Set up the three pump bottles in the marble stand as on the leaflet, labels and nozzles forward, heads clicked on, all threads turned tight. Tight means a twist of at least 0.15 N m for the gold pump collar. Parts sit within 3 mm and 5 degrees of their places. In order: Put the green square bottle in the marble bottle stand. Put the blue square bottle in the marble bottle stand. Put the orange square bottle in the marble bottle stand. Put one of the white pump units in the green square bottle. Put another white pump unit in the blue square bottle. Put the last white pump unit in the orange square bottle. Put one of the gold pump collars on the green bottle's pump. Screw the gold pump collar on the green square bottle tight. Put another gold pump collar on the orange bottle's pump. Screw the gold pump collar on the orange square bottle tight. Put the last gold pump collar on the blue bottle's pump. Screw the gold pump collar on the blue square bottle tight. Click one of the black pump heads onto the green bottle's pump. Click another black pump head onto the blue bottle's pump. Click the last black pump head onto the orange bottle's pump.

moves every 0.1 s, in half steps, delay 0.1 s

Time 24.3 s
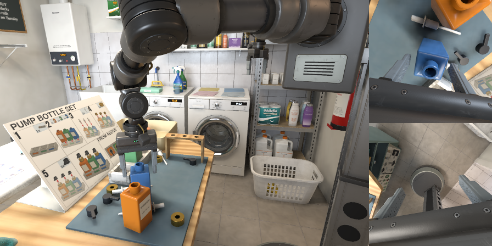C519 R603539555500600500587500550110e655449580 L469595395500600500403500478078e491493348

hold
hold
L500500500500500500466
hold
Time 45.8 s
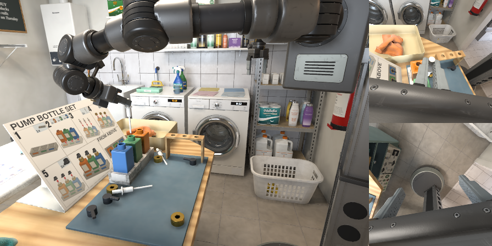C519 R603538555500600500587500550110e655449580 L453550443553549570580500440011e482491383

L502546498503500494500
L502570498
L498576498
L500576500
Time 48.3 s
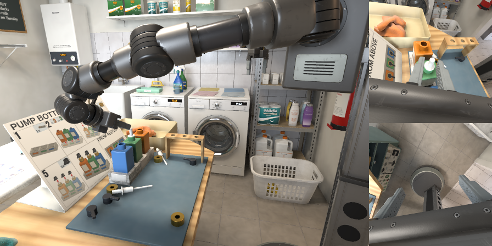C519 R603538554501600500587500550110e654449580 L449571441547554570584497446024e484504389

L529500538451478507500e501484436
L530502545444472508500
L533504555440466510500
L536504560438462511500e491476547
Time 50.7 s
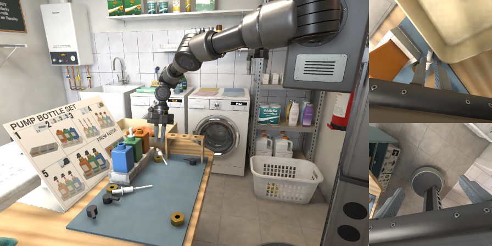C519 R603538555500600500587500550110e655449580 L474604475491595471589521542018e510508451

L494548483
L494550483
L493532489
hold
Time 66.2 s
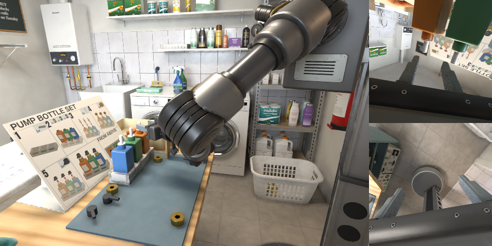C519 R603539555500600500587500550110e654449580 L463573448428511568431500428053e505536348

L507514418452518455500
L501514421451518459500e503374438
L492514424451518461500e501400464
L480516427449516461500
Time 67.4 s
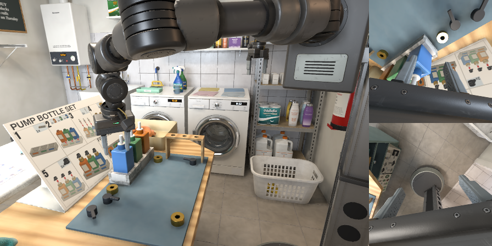C519 R603538555500600500586500550110e654449580 L447583408493599516410501456055e489495353

L482596481481504493500
L493586491
L499564496
L498534498
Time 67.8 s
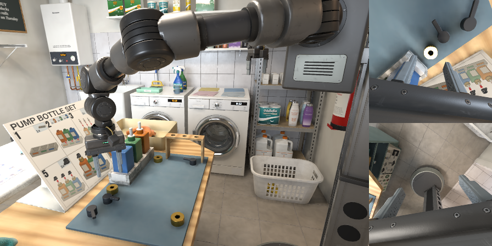C519 R603538555500600500586500550110e655449580 L442601404501600500408501460055e485502371

hold
hold
hold
L502518502
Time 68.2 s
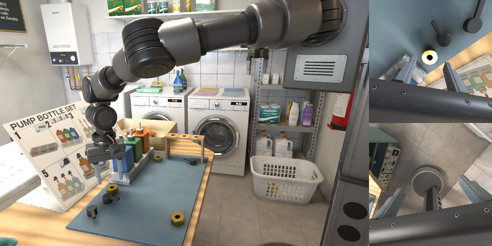C519 R603539555500600500587500550110e655449580 L442605403500600500409500460055e485505372

L502538502
L502552502500500502500
L497548504
L500530502
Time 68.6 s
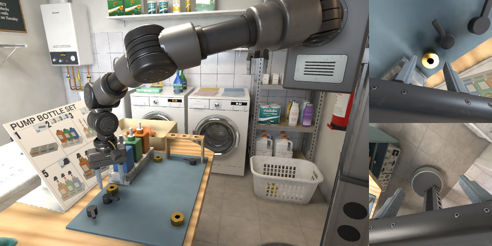C519 R603538555500600500587500550110e655449580 L442611404500600500409500460055e485509375

hold
hold
L500500498502500500469
hold
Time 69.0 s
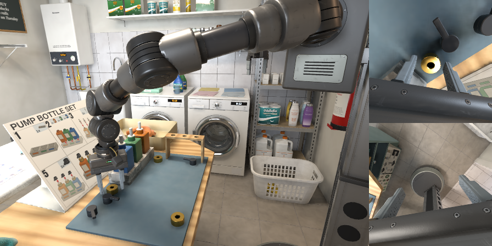C519 R603538555500600500587500550110e655449580 L442615404499600500409499460055e486511376

L500500500
hold
hold
hold
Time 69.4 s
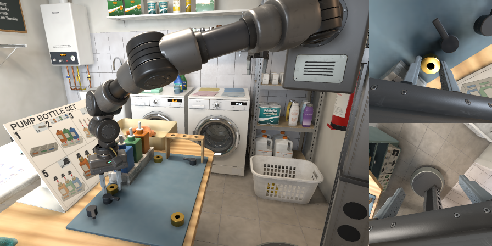C519 R603538555500600500587500550110e655449580 L442615404499600500409500460036e486511376

hold
hold
L500478500
L500452500
L500420500
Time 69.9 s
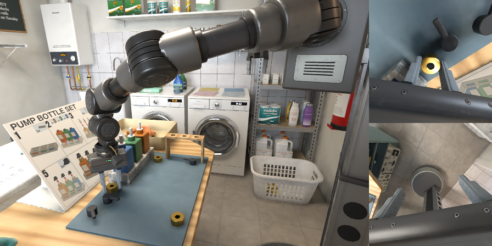C519 R603539555501600500587500550110e655449580 L442612404499600501409499460036e486511375

L500400500
L500390500
L500390500498498498500
L501388504498492498500e500430486
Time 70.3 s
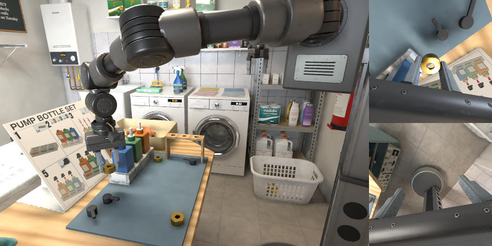C519 R603538555500600500587500550110e655449580 L442593404499600501409499459036e485500368

Re500500502 L502392512498482498500e499422496
L507402525500458500500e501418510
L511422538500432500500e499430522
L513452548500414500500e496460530
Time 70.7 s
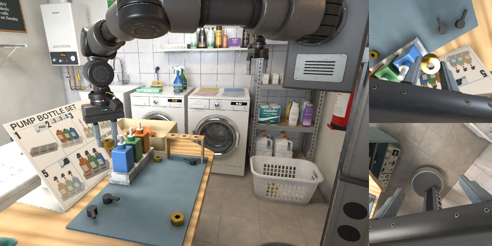C519 R603538555501600500587500550110e654449580 L443573407499600500419499442036e484485367

L513478552500408500500e495480536
L511494554500406500500e494488542
L511504552500406500500e494500542
L511500554500404500500e494500540
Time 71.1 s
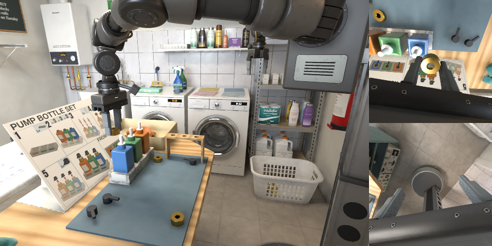C519 R603539555501600500587500550110e655449580 L445568417499600499468499405036e484479373

L513500552500406500500e496496542
L515500553500406500500e498492546
L513498550500406502500e498498544
L513498552500406502500e498500544
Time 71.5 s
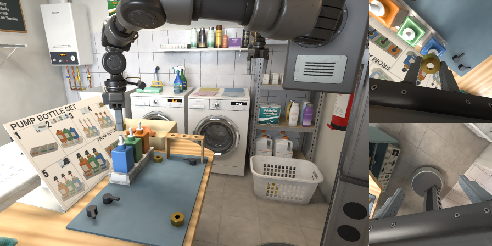C519 R603538555500600500587500550110e655449580 L448568428499600499532499405036e483478382

L513502552500404500500e498506544
L513502552500406500500e500504546
L513504548500410500500e502504547
L511512540500428500500e502506541
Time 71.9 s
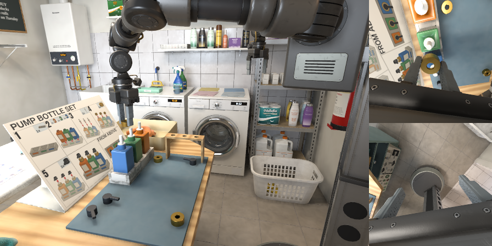C519 R603539555500600500587500550110e654449580 L451569438499600498582499443036e483479391

L508518529500448500500
L504516515500472500500
hold
L500502498500498500500
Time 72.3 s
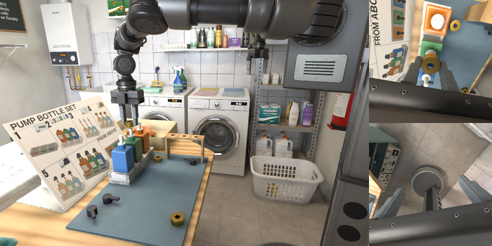C519 R603539555500600500587500550110e655449580 L452571443500600497596499472036e483481397

L500500498
hold
L502506500
L503518496
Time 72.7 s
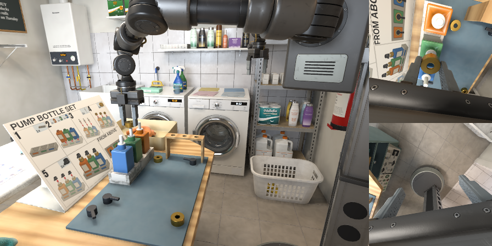C519 R603538555500600500587500550110e655449580 L452572443500600497596499472036e483481397

L503530494
L501534496
L500532498
L500528500500500502500
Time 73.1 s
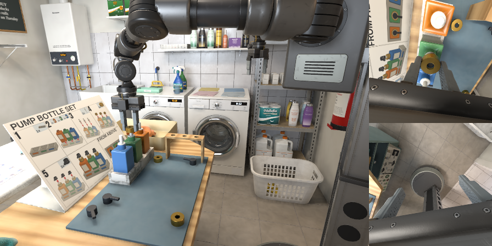C519 R603538555500600500587500550110e655449580 L452577442500600497596499472036e483484397

L500524500
L500522500
L500516500
hold
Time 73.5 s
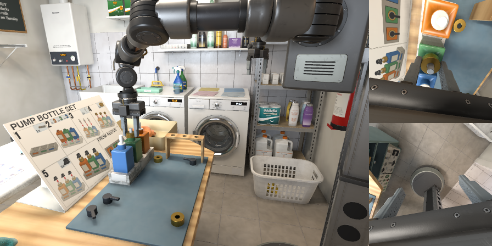C519 R603539555500600500587500550110e655449580 L452582442499600497596500472036e483487398

hold
L500504500500532500500
L500504500500566498500
L500504500500596498500
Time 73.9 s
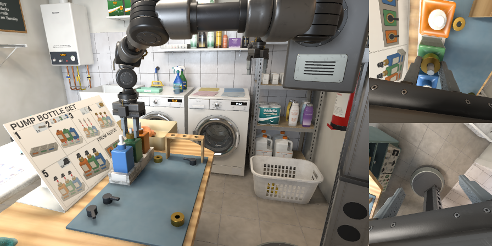C519 R603538555500600500587500550110e655449580 L452582442499600498592500460036e483488398

L502504498498610498500e501476508
L502504498499618496500
L502504498499620496500e501492506
L502504498499620496500e500508500
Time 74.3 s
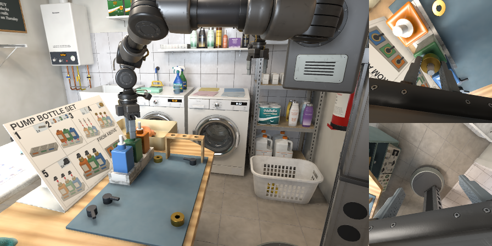C519 R603538555500600500587500550110e655449580 L452583443499600498541499409036e483484399

L502504498499618496500
L501504496499620496500e500500502
L501504496498620498500e500504500
L500504498498620498500
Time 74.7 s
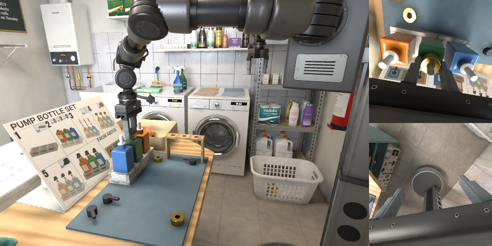C519 R603539555500600500587500550110e654449580 L452583443499600499462499408036e483484399

L500504498496620497500e499500506
L500504498496620497500e497504504
L500504498498620498500e500504502
L500504498498620498500e500500502
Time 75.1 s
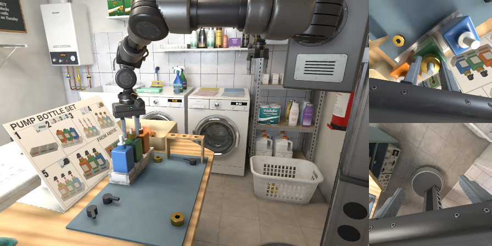C519 R603538555500600500587500550110e655449580 L452583443499600498407499465036e483484399

L500504498498620498500e498504498
L500504498498620498500
L500504498499618496500
L500504498499608496500
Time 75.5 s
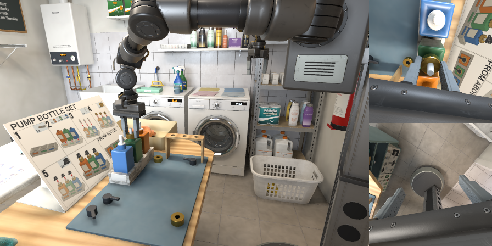C519 R603538555500600500587500550110e655449580 L452583443499600498410500543036e483484399

L500504498499590496510
L502504498498556498509
hold
hold
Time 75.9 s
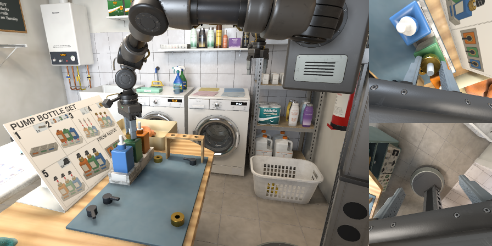C519 R603538555500600500587500550110e655449580 L452583443499600498443501582043e484481401

L498500498500494500500
L500498498500468500500
L500498498500436500500
L500500500500406502500
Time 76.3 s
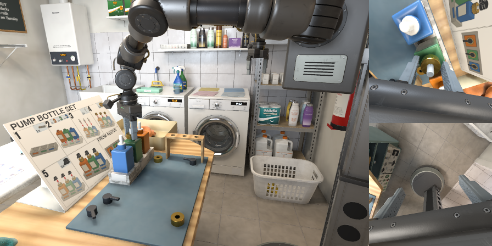C519 R603538555500600500587500550110e655449580 L452583442500600498433501574045e484481401

L500500500500388502500
L500500500500380502500
L500500500500380502500
L500500500499378504500
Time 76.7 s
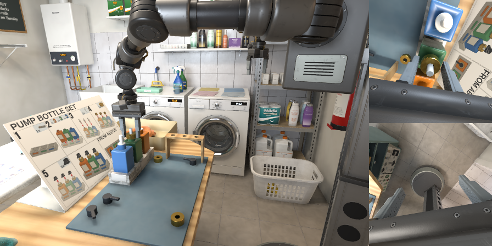C519 R603538555500600500587500550110e655449580 L452583442500600498400500508045e483485399

L500500500499378504500
L500500500501380504500
L500500498502380502500e497510494
L500500500500380502500
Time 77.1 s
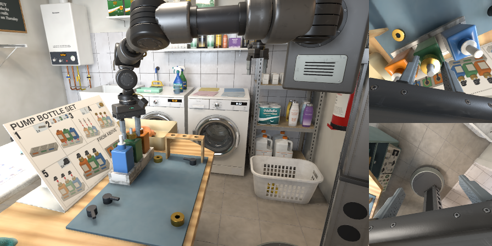C519 R603538555500600500587500550110e655449580 L452583442499600498427498432045e483491397

L500500500500380502500e499500504
L502502500500380502500e500498502
L500498500499380504500e500492502
L502500500499380504500e500502500
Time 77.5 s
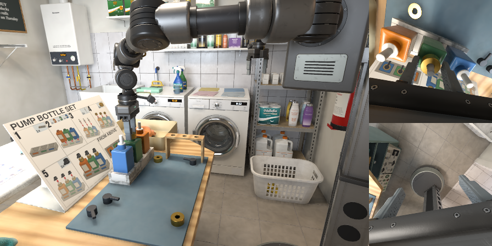C519 R603539555500600500587500550110e655449580 L452583442500600498501498400045e483491397

L500500500499378504500e502502500
L500500498502378502500e498500498
L500498500502380502500e498496500
L500500500502380502500e498496500
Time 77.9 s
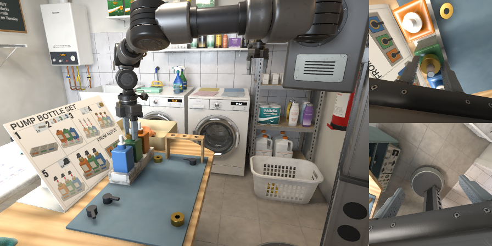C519 R603538555500600500587500550110e655449580 L452583442499600498575499434045e483491397

L500502500500380502500e499502504
L500498500500380502500e500504502
L500498500500380502500e500504502
L500500498500394502500e500502500
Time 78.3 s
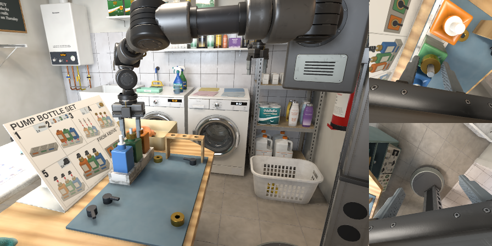C519 R603538555500600500587500550110e655449580 L452583442500600498600501510045e483491397

L502502500500410502481
L502500500502446502500
L500500500
hold
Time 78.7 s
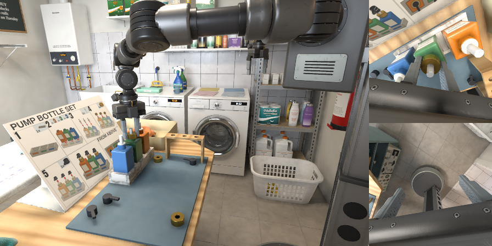C519 R603539555500600500587500550110e654449580 L452583442499600498581502558036e483492397

L500500500500506500500
L500500500498532498500
L500500500498566498500e501482506
Re500498498 L500500498500594498500
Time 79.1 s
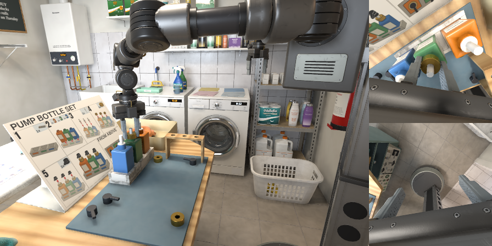C519 R603538555500600500587500550110e654449580 L452583443500600498588501547036e483492397

L502500498500610498500
L500500500498618498500
L500504500498622498500
L500500500499620496500
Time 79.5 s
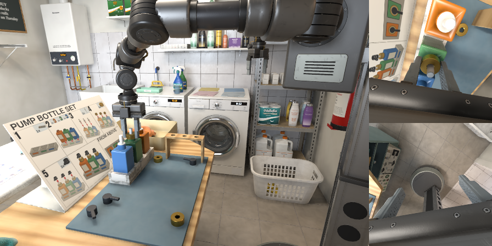C519 R603539554501600500587500550110e654449580 L452583443499600498596500473036e483487398

L502500498499620496500e499490504
L502500498499622496500e500500502
L502500498499622496500
L503500496499620496500e498498500
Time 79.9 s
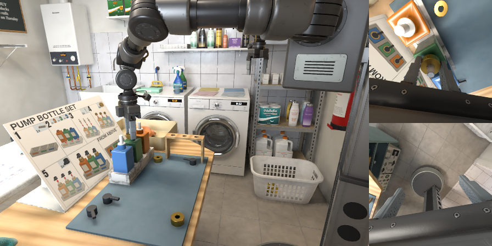C519 R603539555500600500587500550110e654449580 L452583443499600498545499411036e483485399

L503500496499622496500
L502500498499620496500e500502502
L500500498498622498500e500506500
L500500498498622498500
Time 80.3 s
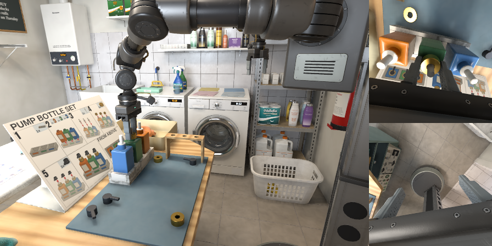C519 R603539555500600500587500550110e654449580 L452584443500600498465498406036e483484399

L500500498498622498500e500502502
L500500498498620498500
L500500498498622498500e500502502
L500500500498622498500e500504502
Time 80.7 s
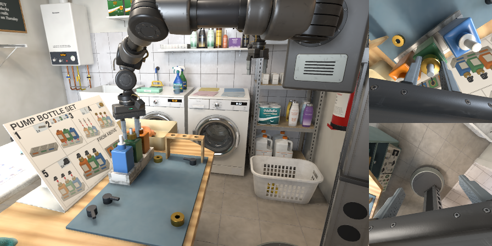C519 R603538555500600500587500550110e655449580 L452584442500600498407499463036e483484399

L500500500500622498500e500504498
L500500500500622498500
L500500500501618496500
L502500500499606496500
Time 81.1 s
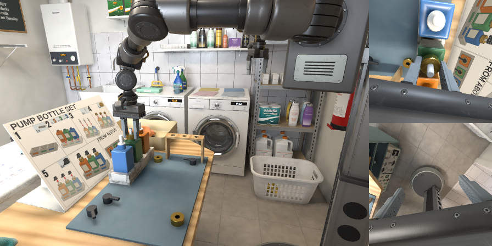C519 R603538555500600500586500550110e655449580 L452584442499600498410500544036e483484399

L502500500498588498500
L502500498498556498500
hold
hold
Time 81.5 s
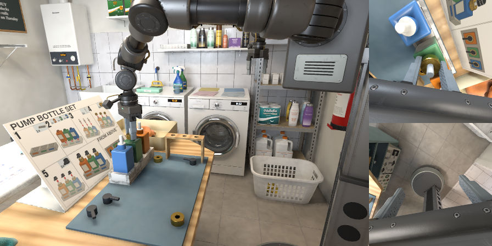C519 R603539555500600500587500550110e655449580 L452584443499600498443501582036e484481401

hold
L500500498498500500510
L502500498498500500509
hold
hold
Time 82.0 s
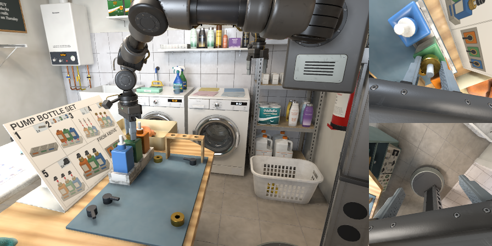C519 R603539555500600500587500550110e655449580 L452584442499600498444501583044e484481401

L498500500500482500500
L500500500500452500500
L500500500500418502500
L500498500500396502500
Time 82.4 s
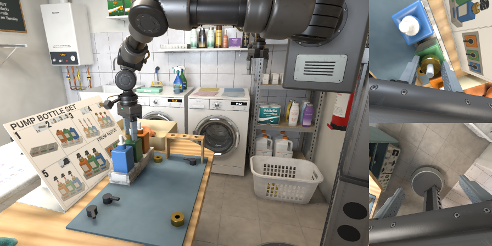C519 R603538555500600500587500550110e655449580 L452584442500600498433502574045e484482401

L500500500502384502500
L500500500502378502500
L500500500500378502500
L498500500499380504500
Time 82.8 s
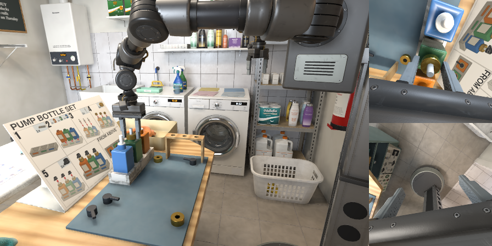C519 R603538555500600500587500550110e655449580 L452584442500600498400500508045e483486399

L500500500499380504500
L502500500500380502500
L500500500500380502500e502510498
Re500500502 L500500498500378502500e500498500
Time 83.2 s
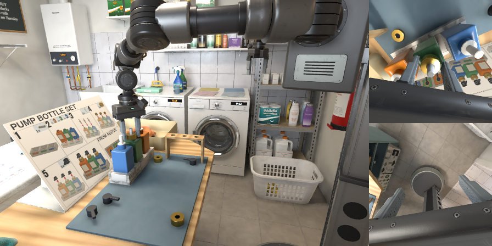C519 R603538555500600500587500550110e655449580 L452584442500600498427498432045e483491397

L500498500499378504500
L500496500501380504500e499498496
L502504498500380502500e502502498
L500500500502380502500e498494500
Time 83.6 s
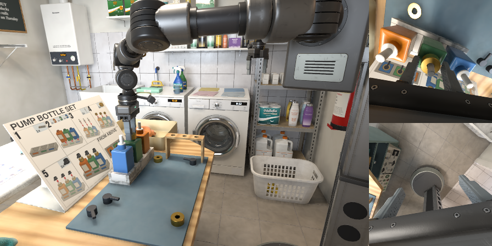C519 R603539555500600500587500550110e654449580 L452584442500600498501498400045e483492397

L500500502500380502500e501498504
L500500500499380504500e500500502
L500500500500378502500e500502502
L500498500502378502500
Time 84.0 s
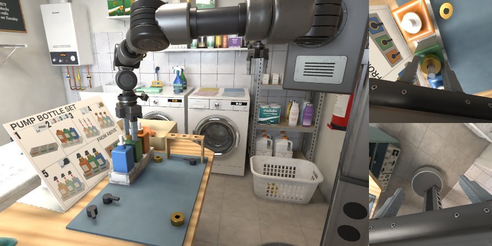C519 R603539555501600500587500550110e655449580 L452584442500600498574499433045e483491397

L502502498500378502500e500500502
L500500498500380502500
L500498500500386502500e499494504
L502500500500400502500
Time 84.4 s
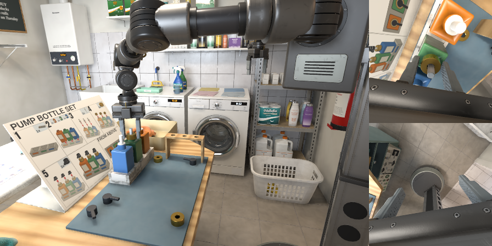C519 R603538555500600500587500550110e655449580 L452584442500600498600501510045e483492397

L500498502500428502481
L500500500500462502500
hold
hold
